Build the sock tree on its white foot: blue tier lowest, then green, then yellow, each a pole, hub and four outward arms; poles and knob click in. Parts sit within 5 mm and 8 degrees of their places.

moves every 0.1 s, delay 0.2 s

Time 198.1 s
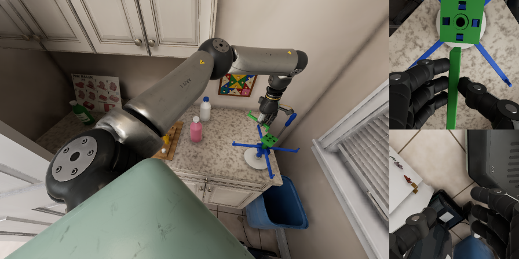C548 R560778176499600500428499570040t500470645i523528646m500528646r477528646e580632175 L589621368510599497420506440006t500512644i523487646m500488646r477489646e512535343 E545548

hold
hold
hold
hold
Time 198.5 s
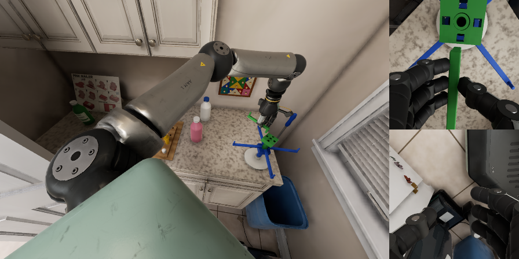C548 R561778176500600500428499570040t500470645i523528646m500528646r477528646e581632175 L589622368511599497420507440006t500512644i523487646m500488646r477489646e513537343 E545548

L497499500
L496499500
Lt500478489i500515494m500514494
hold
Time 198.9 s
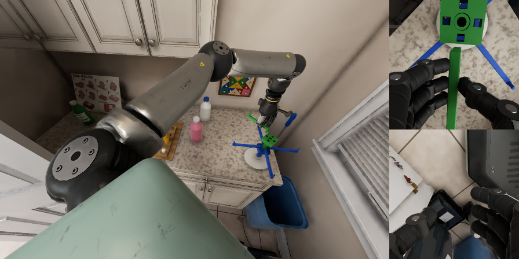C548 R560778176500600500428499570040t500470645i523528646m500528646r477528646e581632175 L589622368511599497420507440006t500512644i523487646m500488646r477489646e512537343 E545548

hold
hold
L499500498
L500501496
